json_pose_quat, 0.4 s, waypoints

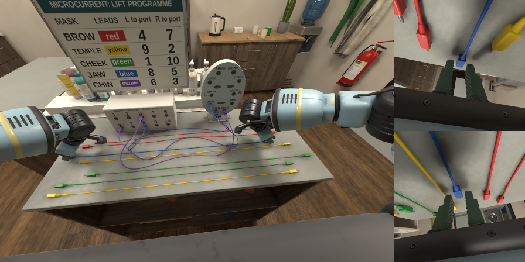R 518 -363 25, 1 -64 -77, 100 1 0, 21. L 514 478 24, -2 65 -76, -100 -2 1, 21. Base. Camera 164 -8 486, 68 -7 -73, -10 -100 0
{"right": {"position": [0.518, -0.363, 0.025], "rotation": [0.241, 0.663, 0.668, -0.237], "gripper": 0.021}, "left": {"position": [0.514, 0.478, 0.024], "rotation": [0.239, -0.668, 0.659, 0.247], "gripper": 0.021}, "base": [0.000, 0.000, 0.000]}

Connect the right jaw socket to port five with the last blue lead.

{"right": {"position": [0.517, -0.363, 0.019], "rotation": [0.241, 0.663, 0.668, -0.236]}, "left": {"position": [0.514, 0.478, 0.017], "rotation": [0.240, -0.668, 0.660, 0.246]}}
